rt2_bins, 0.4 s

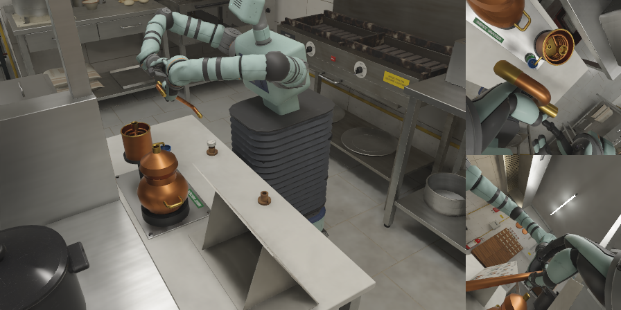R 519 56 370, 6 82 -56, -7 57 82, 34, tips 12 16 105, 18 63 105, 4 62 105. L 559 79 356, -4 -99 -10, 0 -10 100, 0, tips 12 -35 102, 17 -41 104, 4 -44 103. Base. Camera 998 1373 927, -40 -74 -54, -87 50 -3

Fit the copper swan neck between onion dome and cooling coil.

0 126 103 145 128 128 128 147 128 128 128 128 128 128 128 128 128 128 128 128 128 128 128 255 128 127 128 128 128 128 128 129 128 128 128 128
